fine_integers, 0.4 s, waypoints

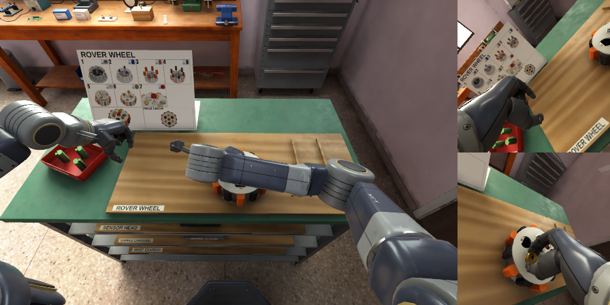R 452 5 96, 1 -1 -100, 87 -50 1, 18, tips 16 29 124, 24 63 125, 6 63 125, -9 40 58, -21 40 53. L 474 296 173, 0 0 -100, -96 26 0, 23, tips 15 -20 125, 15 -73 126, 7 -44 74, -10 -40 66, -21 -39 60. Base. Head 0 52. Camera 109 3 639, 61 0 -79, 0 -100 0
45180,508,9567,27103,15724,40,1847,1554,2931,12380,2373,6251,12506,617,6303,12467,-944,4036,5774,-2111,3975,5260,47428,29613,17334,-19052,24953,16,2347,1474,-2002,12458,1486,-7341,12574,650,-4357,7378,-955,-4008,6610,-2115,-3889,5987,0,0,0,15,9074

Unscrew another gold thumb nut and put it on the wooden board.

45300,416,9505,22449,21962,61,299,1655,4879,11730,2188,5337,12223,598,5369,12077,-999,4129,5654,-2098,4054,5152,47423,29597,17346,-19050,24951,23,2323,1486,-2010,12459,1449,-7316,12579,644,-4294,7373,-959,-4010,6566,-2061,-3895,5995,0,-7,-6,28,9068
